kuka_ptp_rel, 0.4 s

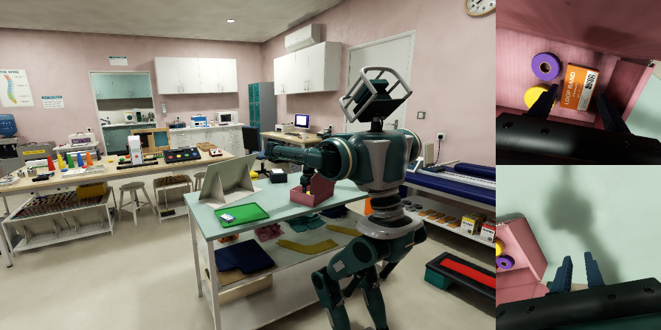R joints 91 38 -93 78 -86 95 20, 523 -235 142, -13 -5 -99, 34 -94 0, 22. L joints 92 22 -112 103 -93 69 100, 405 49 48, 0 -1 -100, -32 95 -1, 67. Torso joints 365. Base. Camera -675 944 609, 88 -41 -26, -43 -90 -5

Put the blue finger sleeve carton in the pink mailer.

R: PTP_REL {A1 0.11, A2 -0.04, A3 0.03, A4 -0.03, A5 0.06, A6 0.13, A7 0.02}
L: PTP_REL {A1 8.86, A2 11.13, A3 2.91, A4 10.54, A5 6.45, A6 5.33, A7 -2.63}
L: GRIP(70.5)
SET_torso({t1 -1.1})
